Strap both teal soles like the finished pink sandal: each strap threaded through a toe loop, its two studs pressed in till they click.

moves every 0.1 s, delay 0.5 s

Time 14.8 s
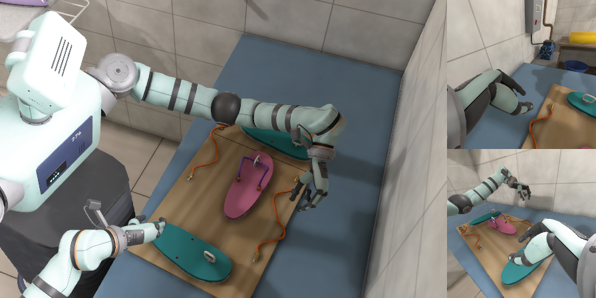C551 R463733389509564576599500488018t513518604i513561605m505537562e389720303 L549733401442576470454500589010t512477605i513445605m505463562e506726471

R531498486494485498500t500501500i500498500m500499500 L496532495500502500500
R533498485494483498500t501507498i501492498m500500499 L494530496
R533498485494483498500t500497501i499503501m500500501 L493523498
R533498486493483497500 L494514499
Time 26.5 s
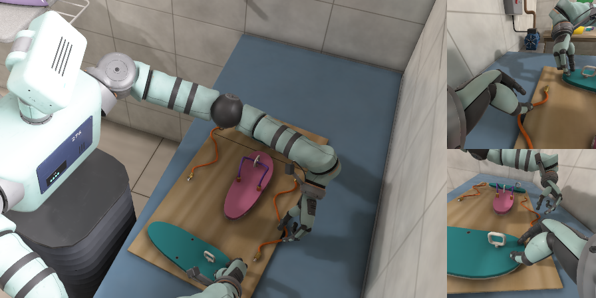C551 R505762372466584543579500562010t513523604i513555605m505537563e430728329 L543759395437576482472499596011t512478605i513444606m505463563e506724468

Rt496490502
Rt496490502i499509502m500500501
Rt496490502i499509502
Rt496490502i499509502 L496500500500501500500
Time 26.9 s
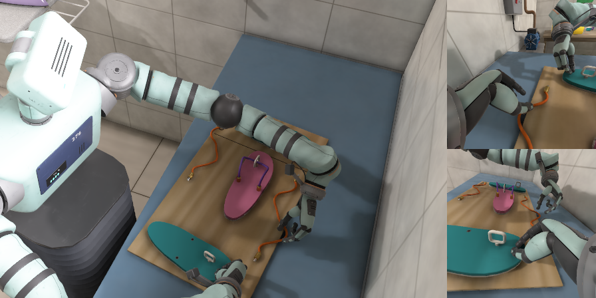C551 R505763372466584543579500562000t515530603i514545602m505537559e430728329 L543759395437576482472499596011t512477605i513444606m505463563e506724468

Rt496490501 L494503499500503500500
Rt496490501i499507501 L492507498500505500500
Ri498506501 L490511498500506499500
Rt495491501 L490512498500505499500
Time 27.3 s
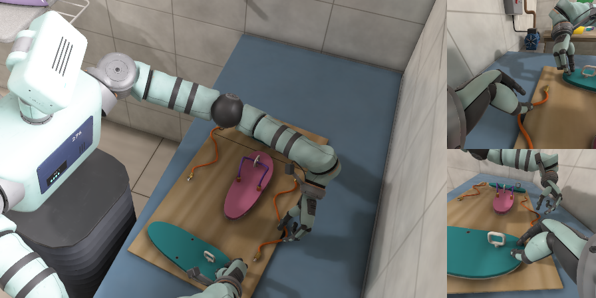C551 R505762372466584543579500562005t514527604i513552605m505537562e430728329 L543759395437576482472499596011t512477605i513444606m505463563e506724468

L492512499500503500500
Ri498506500 L495509500
L496505499
L497504499
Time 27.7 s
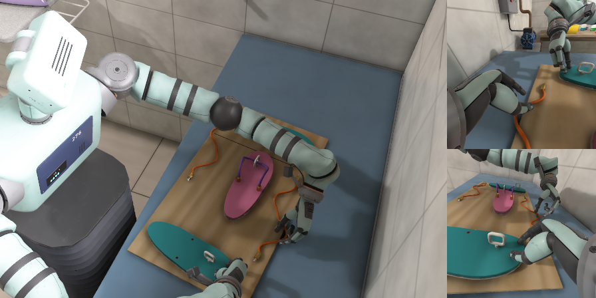C551 R505762372466584543579500562009t514524604i513555605m505537562e430728329 L541762395436575485477500597011t512477605i513444606m505463563e505725466

Lt500494500i501506500
hold
Li500507500
Ri500502501 L496504500t499492499i500508499
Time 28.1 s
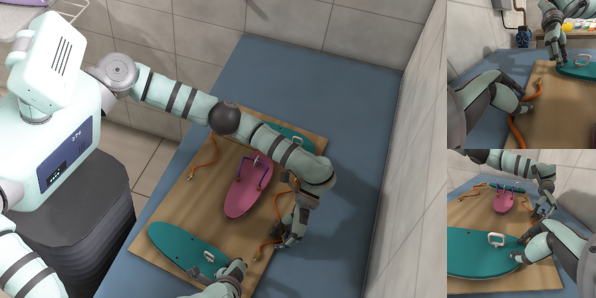C551 R505762372466584543579500562011t513522605i512556605m505537562e430728329 L539766394436576488481500598011t513477605i513444606m505463563e504727464

Ri500501501 Lt499493499i501509499
Lt499494500i501509499
Rt495493500i499501500 Lt499495500i501510499
Rt495494500i499500500 Lt499495500i501510498
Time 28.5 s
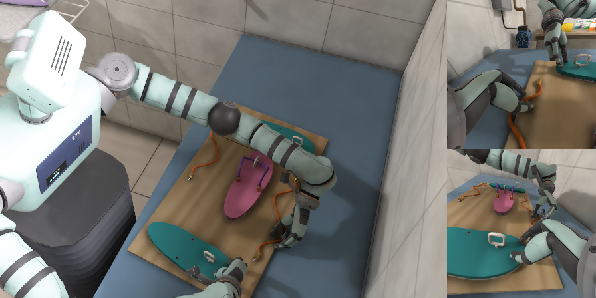C551 R505762372466584543579500562012t513522605i512558605m505537562e431728329 L539766394436576487481500598008t514476605i513446606m505463563e504727463

Lt499494500i501511497
Lt500492498i502511497
Rt495495501 Lt501478490i505527488m500500498
Rt495496501i500499500 Lt504466479i509538476m500500497
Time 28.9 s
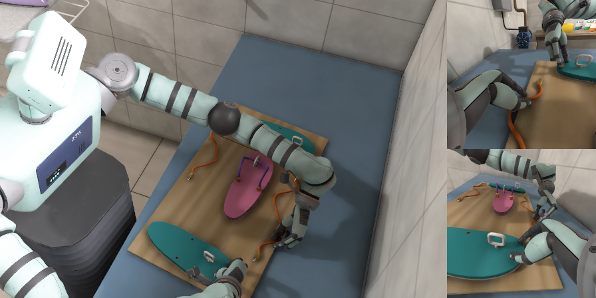C551 R505762372467584543579500562012t513522605i513558606m505537562e430728329 L539766394436576487481501598000t513469605i513449607m505463563e504727464

Lt504462474i509540471
Lm500500497
Rt495496500
Ri500498499 Lm500500497
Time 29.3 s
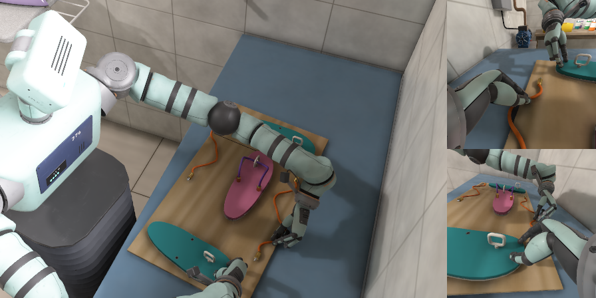C551 R505762373467584543579500561013t513521604i512557606m505537562e430728329 L539766394436576487481500598000t514465606i514454606m505463562e504727464

hold
Rt495497500i500497499 Lm500500497
Ri500499500
Lm500500498
Lm501500498
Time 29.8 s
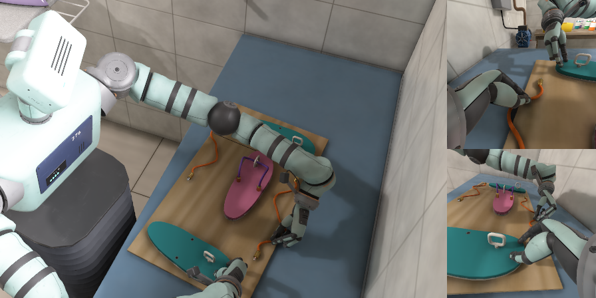C551 R505762372466584543579500562012t513522605i512557606m505537562e430728329 L539767394436576488481500598000t515465605i514456606m505463558e504727464

L496499500t503467480i508535477
L494492500t502472485i506531482m500499498
Rt495497500 L494484501t501475487i505528485
Ri500501500 L494480502t500480492i504522490m500499498
L495484501t500483493i503519492
L497491500
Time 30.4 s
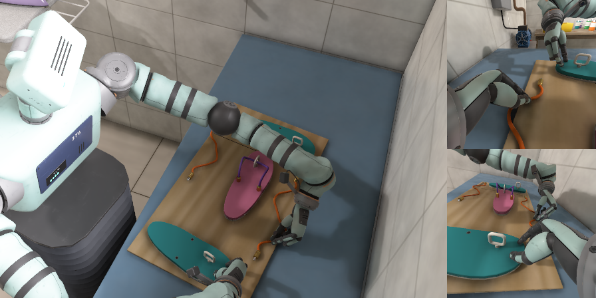C551 R505762372466584543579500562011t513522605i513555605m505537562e430728329 L538767394436576488481500598000t515465605i514456606m505463554e504727464

Rt494498500 Lt499487495i502514494m500500501
L499498500t499491497i502510496
Ri500501501 Li500510496
Lm500501501
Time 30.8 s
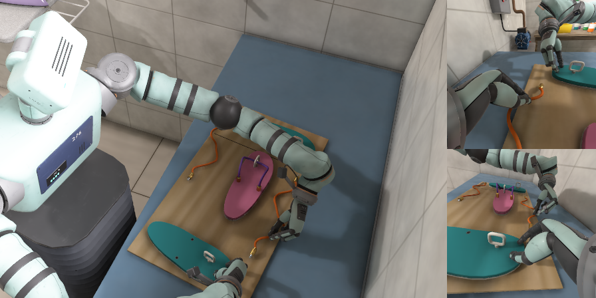C551 R505762372466584543579500562011t513522604i513555605m505537562e430728329 L536761395436576488481500598000t515466605i514456606m505462552e505727469

Lt501491497m500501501
Lt502490496i501509496
Rt493498500 Lt503491497i501508497m500500501
L499500500500498500500t503498499i500500499m500500504
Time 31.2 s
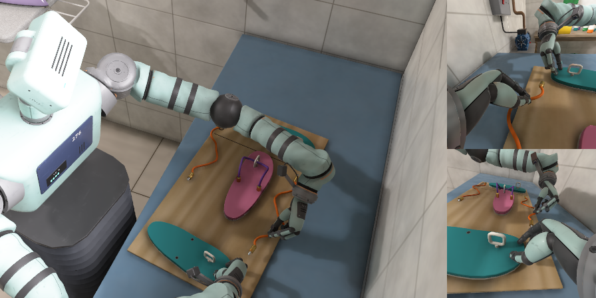C551 R505762372466584543579500562011t513523604i513555605m505537562e430728329 L536759394436576488481500598000t513465605i517460605m506462552e506726470

L501500501500496499500t503508500i499490501m500500506
Rt493499500 L503500501500493499500t503511500i499486500m500499506
Ri499501500 L503500501500491499500m500500505
L503501501501490498500i499493500m500500502
L504501501501489498500m500500501
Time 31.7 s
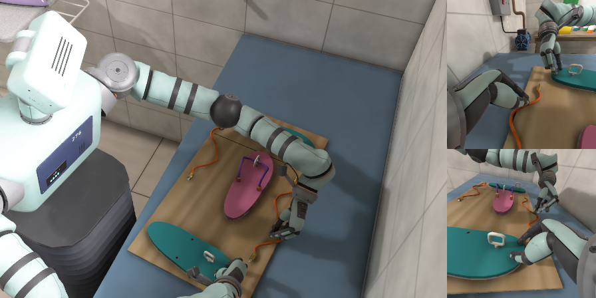C551 R505762372466584543579500562011t513522604i513555606m505537562e430728329 L536759394436576487481500598000t510465604i514459605m506463554e506726470

L504502501500490498500m500501501
L503503500500492499500
L502506500500493499500
Ri500501499 L500508500500496499500
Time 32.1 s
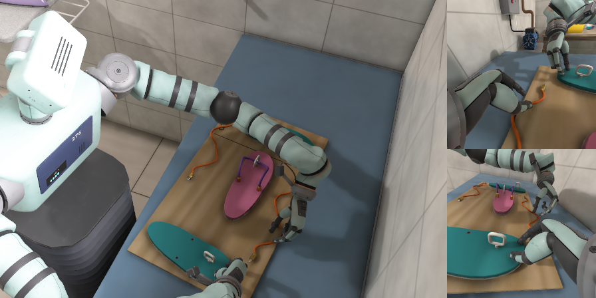C551 R505762372466584543579500562010t513523605i513556606m505537562e430728329 L538760395439577480470500595008t513475605i513446605m506463561e506728475

L498509499
L498508499
Ri500500501 L498506499
Ri500499501 L499503499
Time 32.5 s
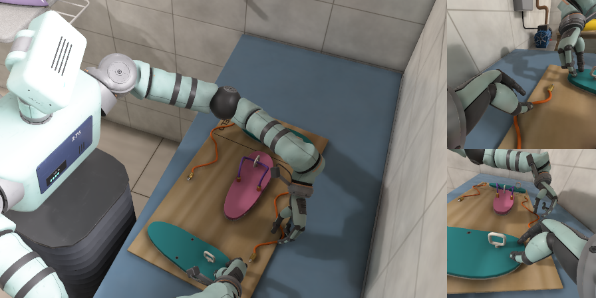C551 R505762372466584543579500562010t513523605i513556606m505537562e430728329 L540762395444578473456500590010t513477605i513445605m506463562e505729480

L501501498
L503500495
Rt494499499 L505500492
Ri500499499 L506500490t498499499
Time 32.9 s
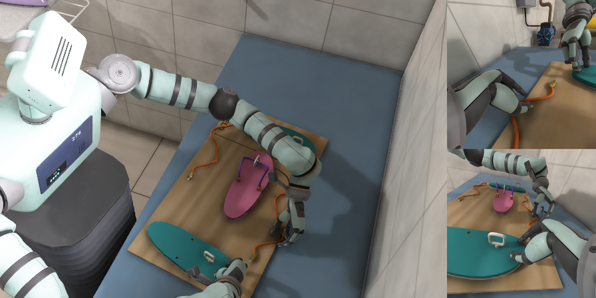C551 R505762372466584543579500562011t513523605i513556605m505537562e430728329 L540766394445579471454500589010t513477605i513445605m506464562e504732481

L507500489500499500500t497498499
L506500490
Rt494500500 L503500494t497496499
L502500496t496495499
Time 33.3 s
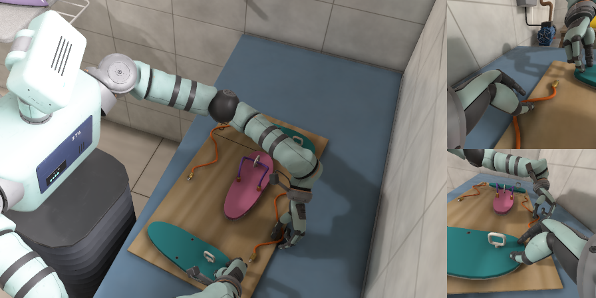C551 R505762372466584543579500562011t513523605i513556606m505537562e430728329 L541766393445579472454500589011t514478605i513445605m506464562e504732479

hold
Lt499497500
hold
Rt493499500
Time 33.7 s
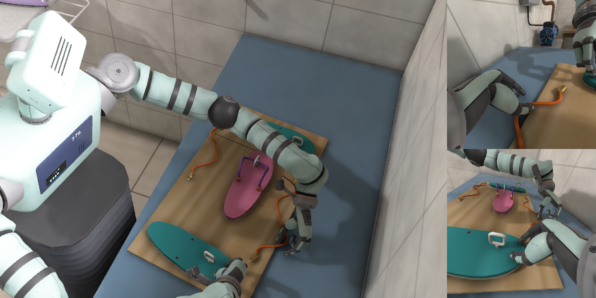C551 R505762372466584543579500562010t513523604i513555605m505537562e430728329 L544767389445578471454500589012t514479605i513445605m506464562e504730472

Lt501499500
Lt501500500
L499499500500501500500t501499500i500501500
L499499500500502500500t502494499i501505499m500500499
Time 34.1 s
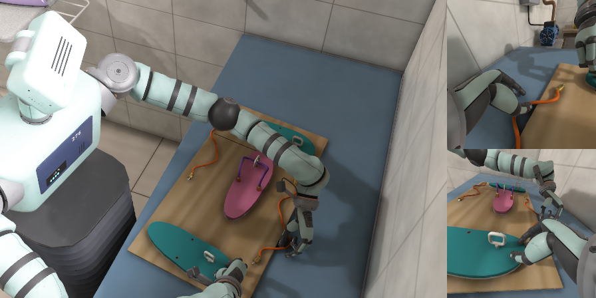C551 R505762372466584543579500562010t513523604i513555605m505537562e430728329 L545767388445578471454500589009t511476604i513445605m506464562e504730471

L500499501501504499500t501499500i500501500m499500500
L501499502501506499500t501494499i501505499m500500499
L501500502500507500500t500502501i499499501m500500501
L500500501500507500500
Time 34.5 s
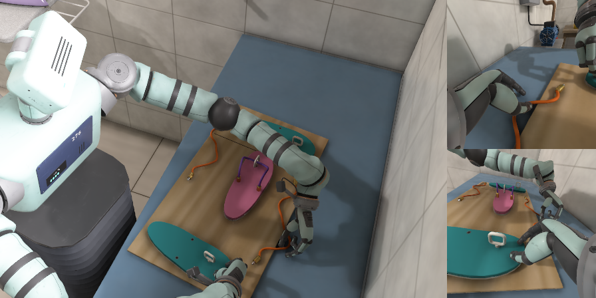C551 R505762372466584543579500562010t513523604i513555605m505537562e430728329 L545767388445579471454500589009t512475604i513445605m506464562e504730471

L499500501501505500500
Rt492499500 L499500501i500499500
L498500501500501500500t500501500
hold
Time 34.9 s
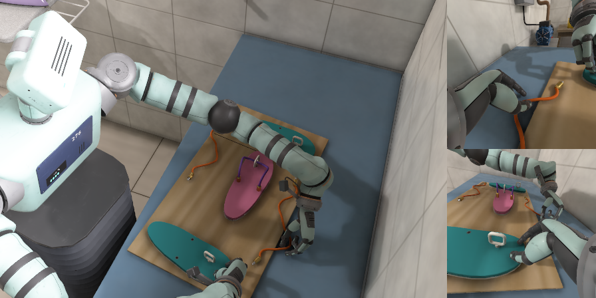C551 R505762372466584543579500562010t513523604i513555605m505537562e430728329 L545767389444579476460500592003t513472604i513449605m505464561e504729467

hold
hold
Lt500494500i500505500
L498498501
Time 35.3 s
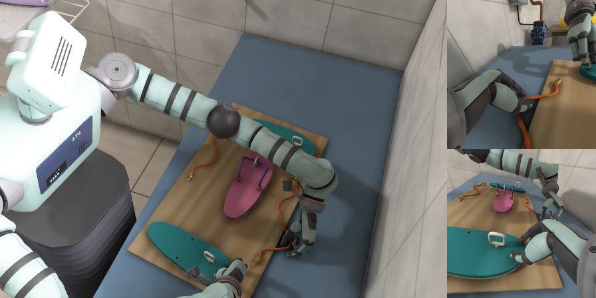C551 R505762372466584543579500562010t513523605i513555605m505537562e430728329 L546768389442579479466500594007t513475605i513447606m506464562e504726460

Lt500494500i501506500
Lt500494500i501506500
Lt500494500i501506500
Lt500493499i501506499
Rt492499499 Lt500490499i501508498
Lt500490498i501506498
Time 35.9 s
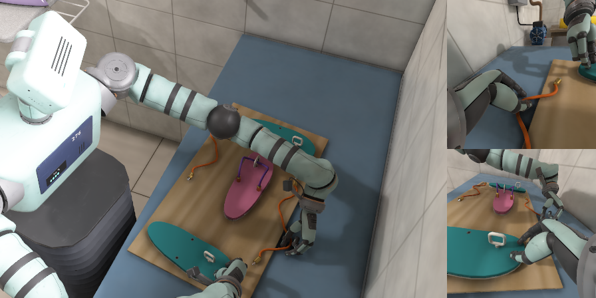C551 R505762372466584543579500562010t513523605i513555605m505537562e430728329 L546768389442579480467500594002t513471605i513450606m506464563e504726460

Lt501484494i502515494m500500498
Lt502475491i504524490m500500497
Lt502471489i505526488
Lm500500497
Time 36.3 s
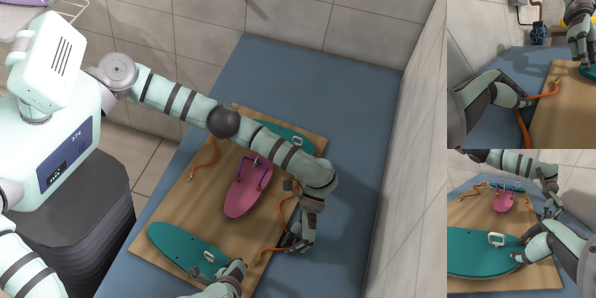C551 R505762372466584543579500562010t513523605i513555605m505537562e430728329 L546768389442579480466500594000t513469606i514453606m505464563e504726460

Lm500500497
hold
Lm500500497
L498496500t502474490i504525489
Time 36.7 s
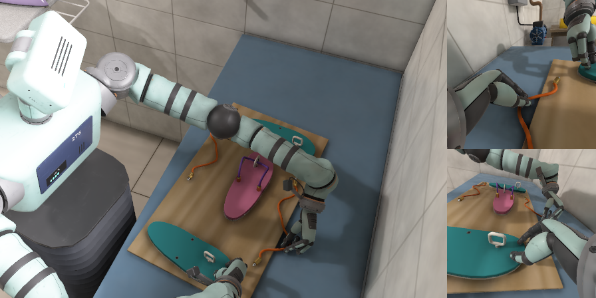C551 R505762372466584543579500562010t513523604i513555605m505537562e430728329 L546768390442579480466500594000t513469606i514455606m506463561e504726460

L498490500t502475490i504524489m500500497
L497482502t502475491i504524490
L494473504500498499500t502476491i504523490m500499498
L487467508500496500500e507496537
